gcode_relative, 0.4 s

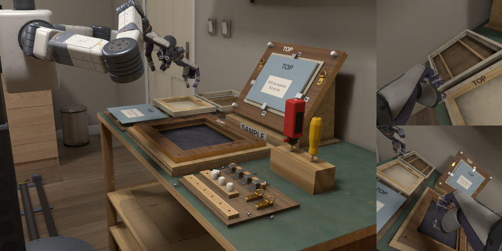R 455 -218 264, 0 7 -100, 100 -1 0, 21, tips 15 29 124, 24 65 125, 6 65 125, -10 40 66, -22 39 59. L 772 140 102, -1 -10 -100, -100 2 1, 21, tips 15 -29 124, 24 -65 125, 6 -65 125, -10 -40 66, -22 -39 60. Base. Camera -76 -1535 493, 42 85 -30, 90 -44 0

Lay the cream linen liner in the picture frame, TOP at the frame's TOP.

T1 G91 G1 X53.7 Y74.9 Z-21.7 A1.0 B-0.4 C0.2 S21.4
T2 G91 G1 X28.3 Y0.4 Z-16.4 A-0.2 B0.1 C-0.1 S20.8
